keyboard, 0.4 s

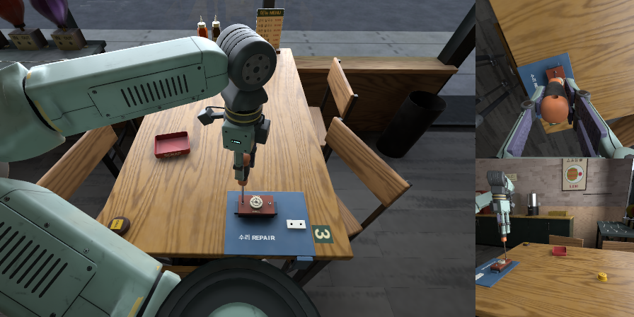R 10 393 307, 0 100 0, 30 0 95, 31. Base. Head 0 50. Camera 597, 0 77 64, 100 0 0

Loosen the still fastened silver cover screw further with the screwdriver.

> r7 x9
